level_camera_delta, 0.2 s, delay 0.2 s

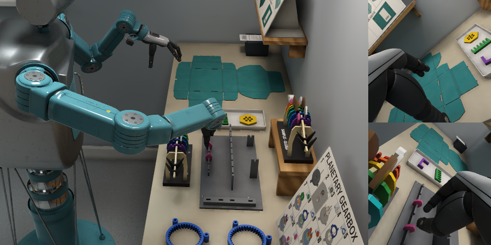R 77 920 1317, -4 100 9, 21 -8 97, 5, tips 15 32 124, 16 61 126, 7 43 74. L -79 826 1734, 20 98 2, -97 21 -11, 96, tips 15 12 123, 21 -106 124, 4 -106 125. Base. Camera 1013, 0 54 84, 100 0 0

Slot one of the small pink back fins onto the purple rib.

R507531498500489499501t500500500i500499500m500500500 L500500500
